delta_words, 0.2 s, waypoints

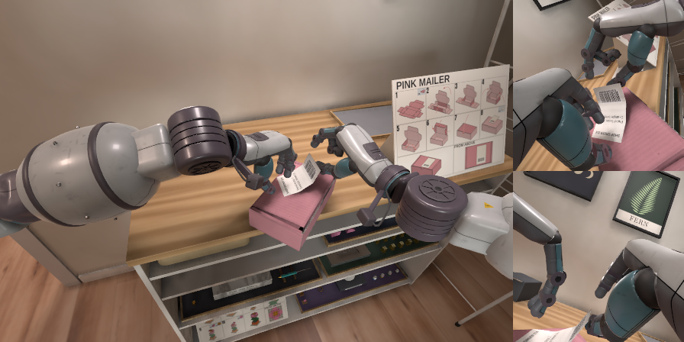R 149 357 475, -42 63 65, -14 -76 64, 17, tips 22 31 153, 23 83 155, 9 54 93. L 49 392 424, 22 96 18, -60 28 -75, 34, tips 22 -31 153, 30 -86 154, 6 -86 154. Base. Head 4 41. Camera 511, 0 66 76, 100 0 0

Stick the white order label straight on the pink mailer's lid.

R right 2 down 1 near 2 cw 10 close 1t500500500i500500500m500500500 L near 7 tipnear 5 cw 4 tipleft 2 open 2t500501500i500499500m500499500 B500500500 E500500
